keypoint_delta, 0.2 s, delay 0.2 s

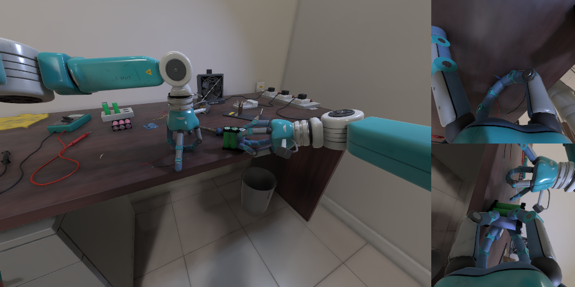R 76 194 365, -87 31 38, 8 -66 74, 24, tips 0 -18 123, 19 0 123, 0 19 123, -19 0 123. L -88 232 368, -1 100 0, 100 1 1, 0, tips 0 5 111, 96 0 109, 0 -5 111, -96 0 108. Camera 991, 0 49 87, 100 0 0

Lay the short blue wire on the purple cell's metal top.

R500500500501490512499510489t500505498i494500498m500492497r507500497 L500497501t500497497i495500504m500504496r507500505
